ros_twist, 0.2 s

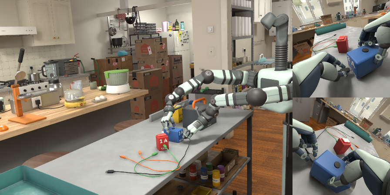R 677 -137 55, -13 29 -95, 84 54 5, 37, tips 13 0 105, 13 62 105, 5 38 54, -9 35 47. L 620 -71 36, 34 -50 -80, -84 -55 -2, 1, tips 8 -31 104, 14 -51 106, 5 -38 52, -8 -37 47. Base. Camera 1226 1292 573, -27 -94 -20, -95 29 -7

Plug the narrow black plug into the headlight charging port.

right_twist: {linear: {x: 0.000, y: 0.000, z: 0.000}, angular: {x: 0.00, y: 0.00, z: 0.00}}
right_gripper: {position: 0.022}
right_thumb: {thumb_x: 0.000, thumb_y: 0.000, thumb_z: 0.000}
right_index: {index_x: 0.000, index_y: 0.000, index_z: 0.000}
right_middle: {middle_x: 0.000, middle_y: 0.000, middle_z: 0.000}
right_ring: {ring_x: 0.000, ring_y: 0.000, ring_z: 0.000}
left_twist: {linear: {x: -0.009, y: 0.020, z: 0.000}, angular: {x: 0.00, y: 0.00, z: 0.00}}
left_gripper: {position: 0.000}
left_thumb: {thumb_x: 0.000, thumb_y: 0.000, thumb_z: 0.000}
left_index: {index_x: 0.000, index_y: 0.000, index_z: 0.000}
left_middle: {middle_x: 0.000, middle_y: 0.000, middle_z: 0.000}
left_ring: {ring_x: 0.000, ring_y: 0.000, ring_z: 0.000}
cmd_vel: {linear: {x: 0.000, y: 0.000}, angular: {z: 0.00}}
